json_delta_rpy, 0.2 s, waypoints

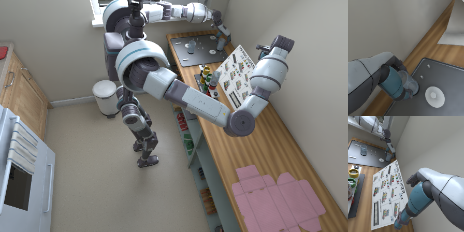R 724 -194 1229, 1 -1 -100, 64 77 0, 119, tips 21 -14 152, 30 130 154, 6 130 155. L 867 413 934, 0 0 -100, -83 55 0, 50, tips 22 -21 153, 30 -92 155, 6 -92 155. Base. Camera -134 -870 2012, 24 51 -83, 94 -34 7

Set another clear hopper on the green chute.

{"right": {"position": {"x": -0.5, "y": -0.2, "z": 0.6}, "thumb": {"thumb_x": -0.1, "thumb_y": 0.1, "thumb_z": 0.0}}, "left": {"position": {"x": -14.1, "y": -17.5, "z": 32.0}, "rotation": {"roll": 0.0, "pitch": 0.0, "yaw": -0.6}, "grip": 0.30, "thumb": {"thumb_x": 0.8, "thumb_y": -14.0, "thumb_z": -1.9}, "index": {"index_x": -0.4, "index_y": 9.7, "index_z": -1.6}, "middle": {"middle_x": 0.3, "middle_y": 5.8, "middle_z": -1.4}}, "base": {"forward": -0.1, "left": 0.0, "turn_left": 0.0}}
